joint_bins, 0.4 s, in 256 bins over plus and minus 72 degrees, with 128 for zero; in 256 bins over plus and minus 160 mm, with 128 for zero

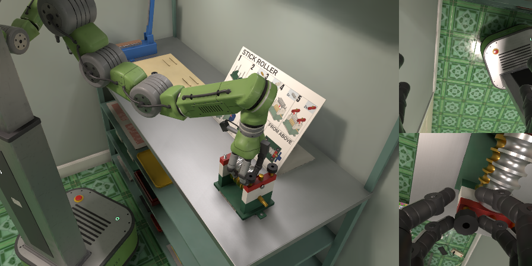R joints 91 35 27 53 114 155 34, 74 -752 159, 0 0 -100, 98 -19 0, 20, tips 18 -18 147, 18 18 147, -18 21 147, -18 -20 147. L joints 10 -38 95 61 74 -164 131, 418 257 161, 0 0 -100, -38 -92 0, 126, tips 18 74 147, 18 -74 147, -18 -74 147, -18 74 147. Torso joints 710. Base. Camera -535 -936 809, 68 36 -63, 48 -88 2

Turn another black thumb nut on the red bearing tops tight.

126 140 107 137 126 130 220 40 128 128 128 128 128 128 128 126 127 128 129 127 128 128 129 128 128 128 128 255 128 128 128 128 128 128 128 128 128 128 128 128 127 128 128 128
